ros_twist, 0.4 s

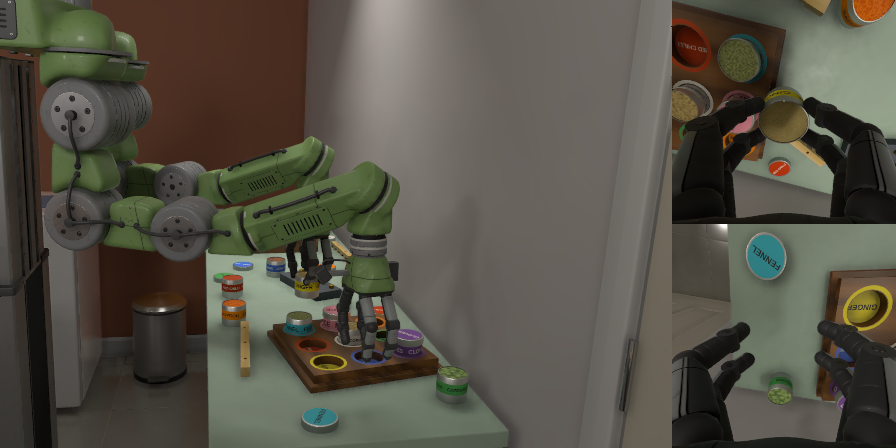R 521 -356 113, 1 -7 -100, -16 98 -7, 67, tips 18 -41 147, 18 42 147, -18 42 147, -18 -42 147. L 487 -4 125, -1 1 -100, -34 94 1, 37, tips 19 26 146, 18 -27 146, -18 -26 146, -18 26 146. Base. Camera 244 -1271 515, 23 95 -21, 97 -22 4

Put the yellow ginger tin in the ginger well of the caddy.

right_twist: {linear: {x: -0.191, y: -0.143, z: 0.017}, angular: {x: 0.10, y: 0.01, z: 0.01}}
right_gripper: {position: 0.067}
right_thumb: {thumb_x: 0.000, thumb_y: 0.000, thumb_z: 0.000}
right_index: {index_x: 0.000, index_y: 0.000, index_z: 0.000}
right_middle: {middle_x: 0.000, middle_y: 0.000, middle_z: 0.000}
right_ring: {ring_x: 0.000, ring_y: 0.000, ring_z: 0.000}
left_twist: {linear: {x: 0.000, y: -0.243, z: 0.001}, angular: {x: 0.00, y: -0.01, z: -0.18}}
left_gripper: {position: 0.022}
left_thumb: {thumb_x: 0.000, thumb_y: 0.000, thumb_z: 0.000}
left_index: {index_x: 0.000, index_y: 0.000, index_z: 0.000}
left_middle: {middle_x: 0.000, middle_y: 0.000, middle_z: 0.000}
left_ring: {ring_x: 0.000, ring_y: 0.000, ring_z: 0.000}
cmd_vel: {linear: {x: 0.000, y: 0.000}, angular: {z: 0.000}}
